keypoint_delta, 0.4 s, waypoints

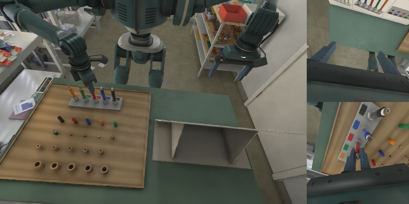R -234 495 423, 0 100 0, 61 0 -79, 12. L 327 377 429, 0 100 0, -100 0 6, 110. Base. Camera 1420, 7 80 59, 100 -9 0

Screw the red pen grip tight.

R500500499503499487496499514 L500500500500500500500500500 B500500500
